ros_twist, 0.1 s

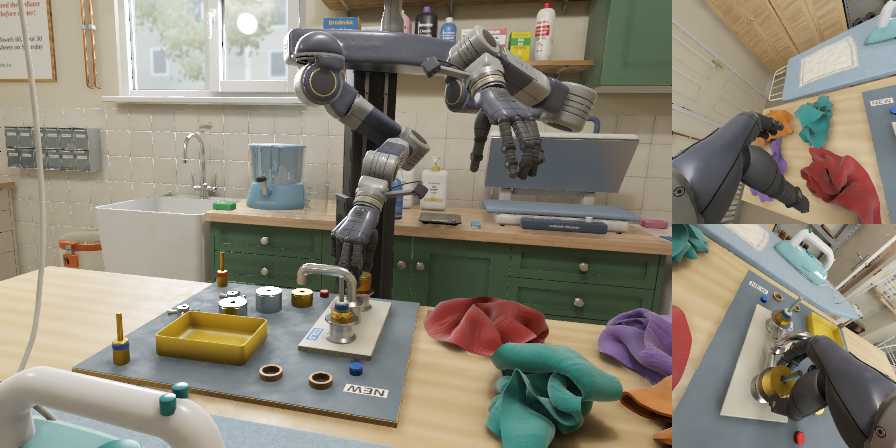R 397 -194 84, 0 1 -100, 69 -72 -1, 40, tips 14 20 124, 24 74 126, 6 75 126, -10 40 66, -21 40 59. L 546 -14 309, 0 0 -100, -100 0 0, 96, tips 15 12 123, 21 -106 124, 4 -106 125, -13 -107 122, -28 -104 102. Base. Camera 1223 -491 352, -94 28 -18, 28 96 3

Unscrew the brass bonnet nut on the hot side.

right_twist: {linear: {x: 0.003, y: 0.005, z: 0.013}, angular: {x: -0.04, y: -0.04, z: -0.73}}
right_gripper: {position: 0.025}
right_thumb: {thumb_x: 0.006, thumb_y: -0.028, thumb_z: 0.001}
right_index: {index_x: 0.003, index_y: 0.029, index_z: 0.002}
right_middle: {middle_x: 0.000, middle_y: -0.025, middle_z: 0.000}
right_ring: {ring_x: 0.000, ring_y: 0.000, ring_z: 0.000}
right_little: {little_x: 0.000, little_y: 0.000, little_z: 0.000}
left_twist: {linear: {x: 0.000, y: 0.000, z: 0.000}, angular: {x: 0.00, y: 0.00, z: 0.00}}
left_gripper: {position: 0.096}
left_thumb: {thumb_x: 0.000, thumb_y: 0.000, thumb_z: 0.000}
left_index: {index_x: 0.000, index_y: 0.000, index_z: 0.000}
left_middle: {middle_x: 0.000, middle_y: 0.000, middle_z: 0.000}
left_ring: {ring_x: 0.000, ring_y: 0.000, ring_z: 0.000}
left_little: {little_x: 0.000, little_y: 0.000, little_z: 0.000}
cmd_vel: {linear: {x: 0.000, y: 0.000}, angular: {z: 0.00}}
